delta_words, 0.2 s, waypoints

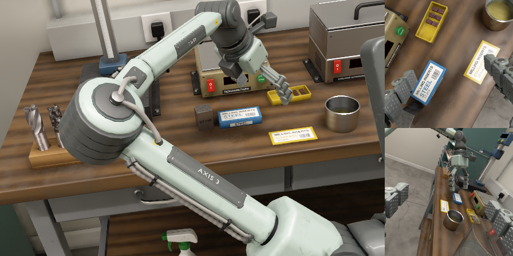R 434 406 748, -100 7 5, 3 -19 98, 116. L 92 531 866, 34 87 36, 70 2 -71, 105. Camera 627, -6 58 82, 99 11 0

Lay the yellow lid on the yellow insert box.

R right 0 tipaway 0 L right 12 down 1 near 8 ccw 9 tipright 1
